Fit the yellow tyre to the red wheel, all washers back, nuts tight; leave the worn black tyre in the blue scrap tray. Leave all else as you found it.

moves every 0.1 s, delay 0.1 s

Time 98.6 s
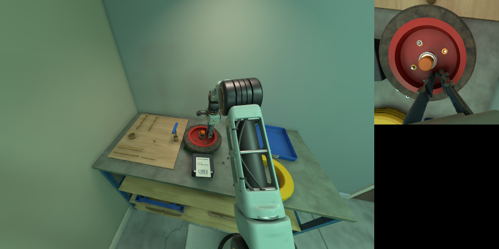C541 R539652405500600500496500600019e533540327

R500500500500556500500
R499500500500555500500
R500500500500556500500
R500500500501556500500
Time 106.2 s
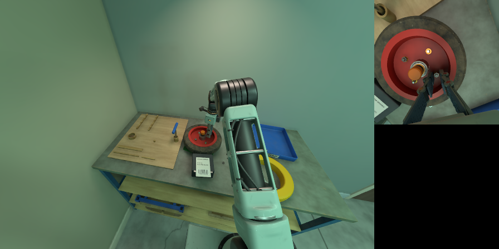C541 R539652405500600500555500583019e530541328

R501501500500555500500
R499500500500556500500
R500499500500556500500
R500500500500555500500
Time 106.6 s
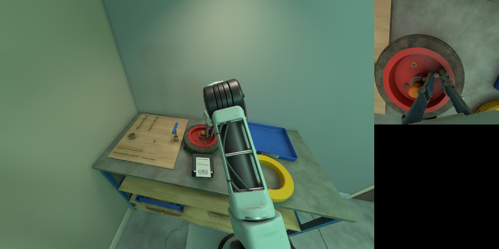C541 R539652405500600500599500515019e524542328

R500501501500556500500
R500500500500556500500e483508500
R500500500501556500500
R499500500501555500500
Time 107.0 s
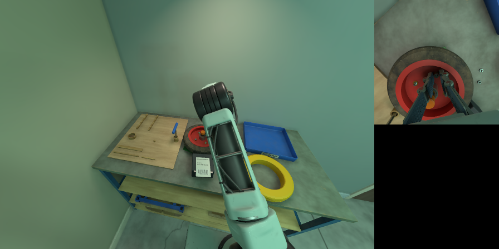C541 R539652405500600500577500437019e517545328

R500500500500556501500
R501501500500556501500
R500500500500555500500e486510501
R500500500500556500500
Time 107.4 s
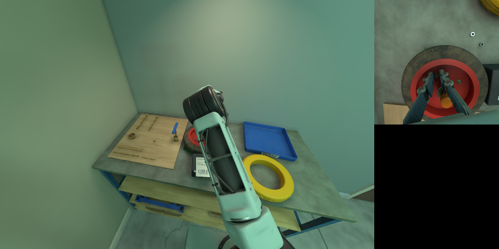C541 R539652405500600500505500400019e512549328

R500500500501555500500
R500501500500555500500
R500500500500555500500e488512501
R500500500500556500500
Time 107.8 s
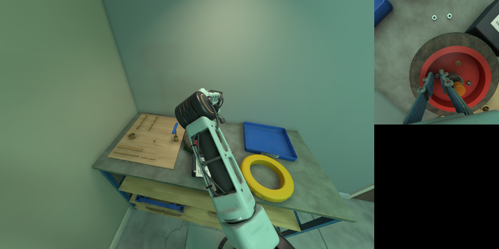C541 R539652405500600500429500429019e507553329

R500500500501556500500e487513500
R500500500501551500500e487514500
R500500500500532500500
R500500500500512500500
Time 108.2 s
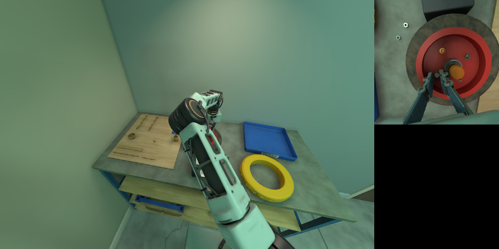C541 R539652405500600500400500503019e501558329

hold
hold
R499501500500498500495
R500501500500494500481
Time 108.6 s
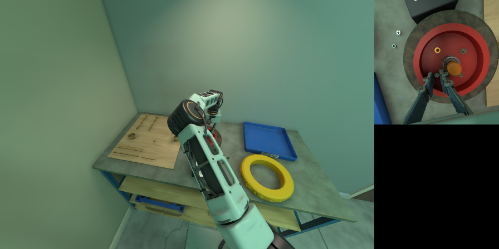C541 R539652405500600500401500514019e501559329

R500500500500475500500
R500499500500455500500
R500499500499446500500e508492500
R500499500499444500500
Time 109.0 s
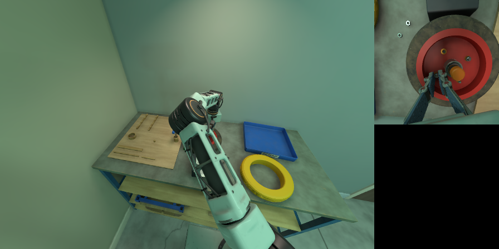C541 R539652405500600501402500478012e502557329

R501499500500445500500
R501499500500444500500
R501499500500445500500e510491499
R500499500500444499500
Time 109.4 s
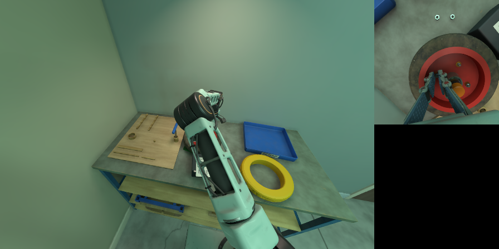C541 R539652405500600500450500413012e507552329

R500499500500444499500
R501499500499444500500
R501499500499444500500
R501499500500445499500e511493501
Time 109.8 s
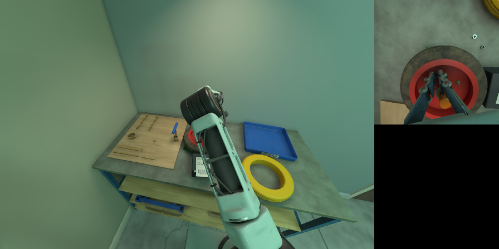C541 R539652405500600501532500405012e512548328

R500499500500445499500
R500499500500444499500
R501499500499444499500
R501499500499444499500
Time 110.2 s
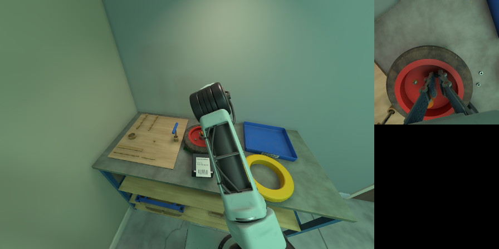C541 R539652405500600501591500459012e517545328

R501499500500444500500e513495500
R501499500500444500500
R500499500500444499500
R500500500500444499500
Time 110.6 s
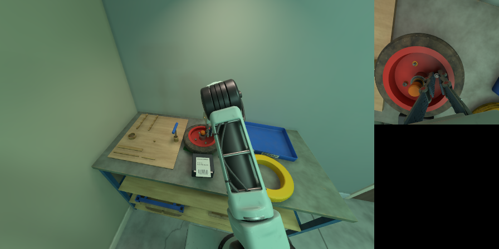C541 R539652405500600500591500541012e524542328

R500500500500445499500
R500500500500444499500
R500500500500444499500
R500500500500445500500e513498500
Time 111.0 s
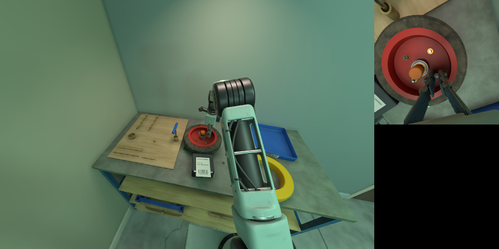C541 R539652405500600500531500595012e531540327

R500500500500444500500
R500500500500444499500
R500500500500444499500
R500500500500445499500
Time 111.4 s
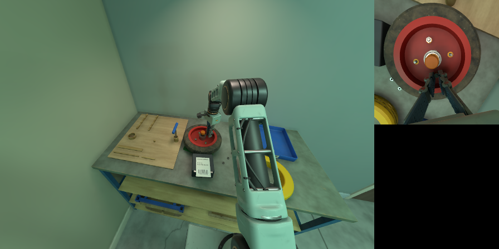C541 R539652405500600500450500587012e537540327

R500500500500444500500
R500500500500448500500
R500500500500468500500
R500500500500488500500
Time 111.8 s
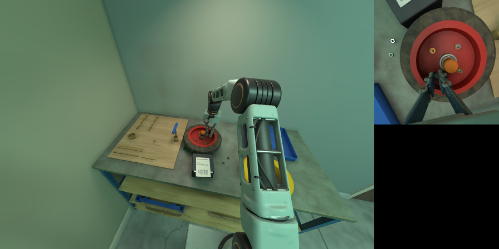C541 R539652405500600501403500523012e544540327

hold
hold
R500500500500502500510
R501499500500506500506
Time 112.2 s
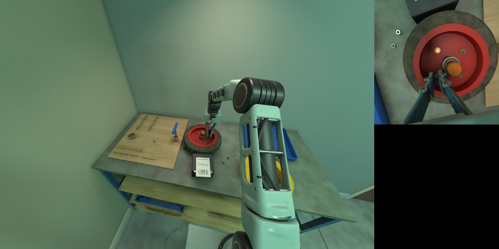C541 R539652405500600501401500513012e545540327

R500499500500525500500
R499500500500544500500
R499500500500554500500
R500500500500556500500
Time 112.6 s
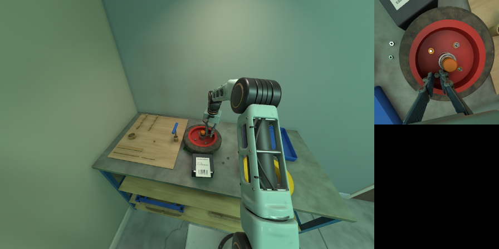C541 R539651405500600501411500546018e543540327

R501500500500556500500
R500500500500556501500e482501500
R500500500500555501500
R500500500500556500500
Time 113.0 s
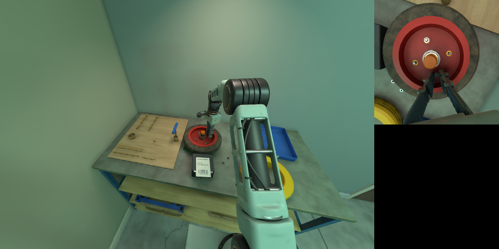C541 R539651405500600500475499597018e536540327

R500500500500556500500
R500500500500556500500
R500500500500555500500
R500500500500556500500
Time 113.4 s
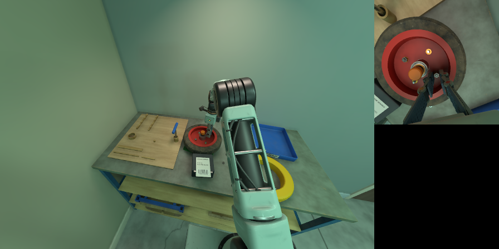C541 R539651405500600500555500583018e529541327

R500500500500556501500e483505501
R500500500500555501500
R500500500500555500500
R500501500500556500500
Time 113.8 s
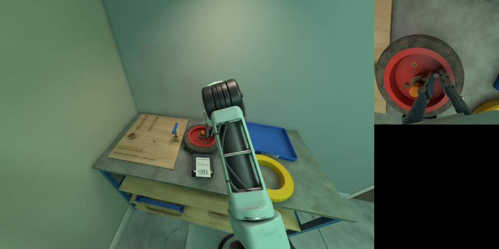C541 R539651405500600500599500515018e523543328

R500500500500555500500
R500500500500555500500
R500500500500555500500e484509500
R500500500501556500500
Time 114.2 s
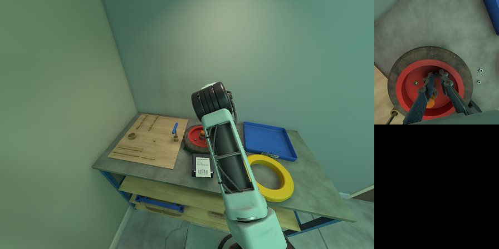C541 R539651405500600500578500437018e517545328

R500500500501557500500
R500501500500555501500
R500501500500556501500
R500500500500556500500e486511501
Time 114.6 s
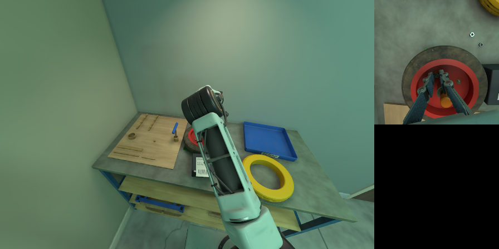C541 R539651405500600500505500400018e511549328

R500499500500555500500
R500500500500556500500
R500501500500556500500
R500501500500555500500e488512500
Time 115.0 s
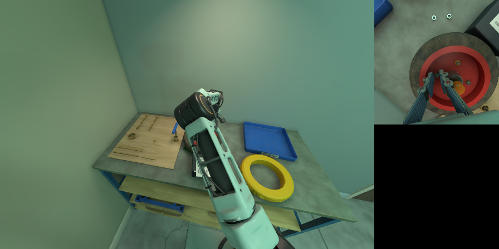C541 R539651405500600500429500429018e506553329

R500500500501556500500
R500500500501552500500
R500500500500532500500
R500500500500512500500
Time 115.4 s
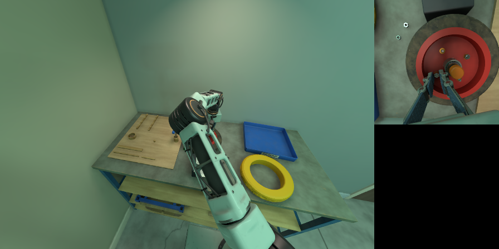C541 R539651405500600501400500502018e502558329

R500500500500502500500
hold
R500500500500500500496
R500500500500499500500
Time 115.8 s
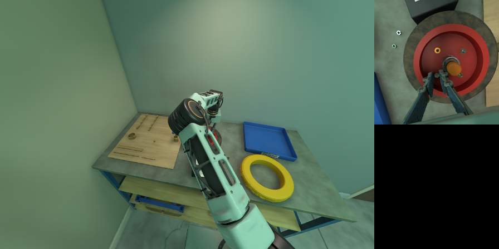C541 R539651405500600500401500513018e501558329

R500500500500494500484
R500500500500475500500
R500500500500456500500e506494500
R500500500499447500500
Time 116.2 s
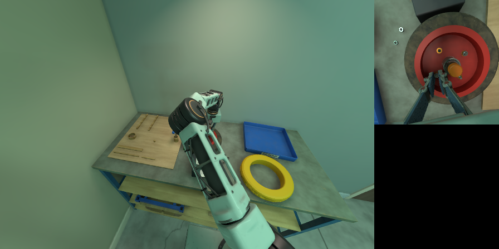C541 R539651405500600500400500498012e502557329

R500500500499446500500
R500500500500446500500
R500500500500445500500
R500500500500445500500e509492500
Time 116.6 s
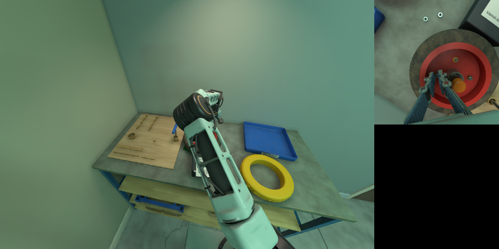C541 R539651405500600500433500426012e506553329

R500500500500445500500
R500500500500446499500
R500500500500445499500
R500500500499445499500
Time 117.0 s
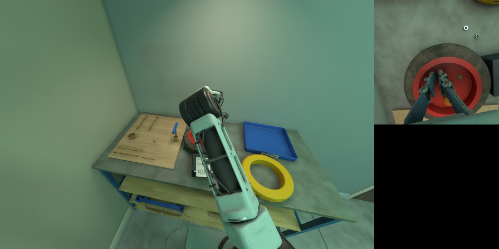C541 R539651405500600501508501400012e511549328

R500500500499445500500
R500500500499445500500e512494500
R500500500500445500500
R500500500500445500500
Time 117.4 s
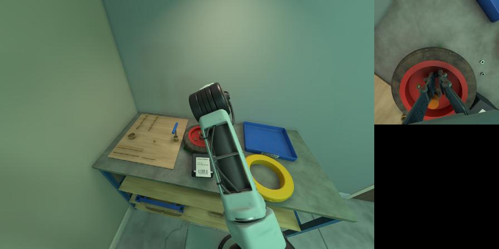C541 R539651405500600500578500438012e516545328

R500500500499446499500
R500500500500445499500
R501500500500445499500e512496500
R501500500500445500500
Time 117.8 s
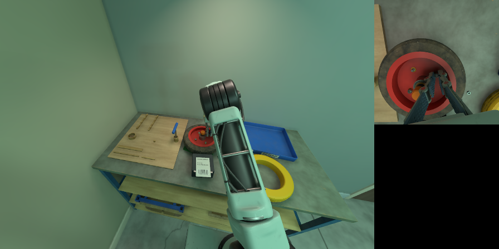C541 R539651405500600500599500515012e523542328

R501500500500446499500
R501500500500445499500
R501500500500445499500
R501500500500445499500
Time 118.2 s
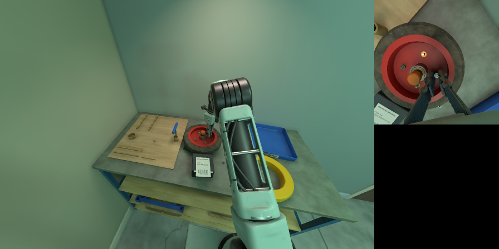C541 R539651405500600500557500582012e529541327

R501500500500445499500e512498500
R501500500500445499500
R501500500500446499500
R501500500500446499500
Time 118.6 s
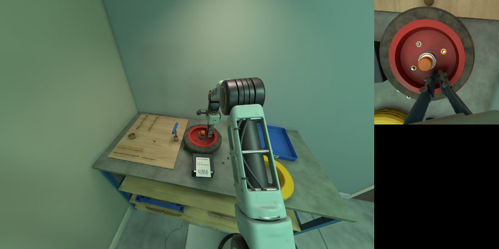C541 R539651405500600500478500598012e536540327

R501500500500445499500
R501500500500445499500e513501501
R501500500500450500500
R501498500500469500500
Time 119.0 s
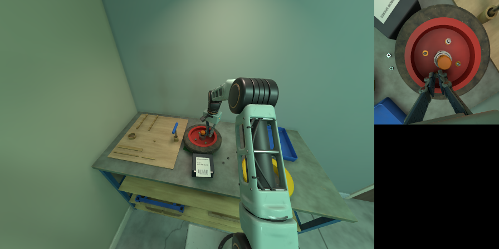C541 R539651405500600500414500550012e542540327

R501496500500488499500
R500497500
hold
hold
